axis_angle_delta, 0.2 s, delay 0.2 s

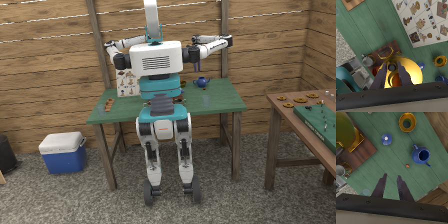R 461 -300 958, 0 0 -100, 68 -74 0, 35. L 388 64 1020, 0 0 -100, 94 -35 0, 35. Base. Camera -1606 -114 1619, 89 4 -45, 0 -100 -10

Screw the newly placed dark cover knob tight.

left position: -0.8 0.1 0.0
base: 0.0 0.0 0.0
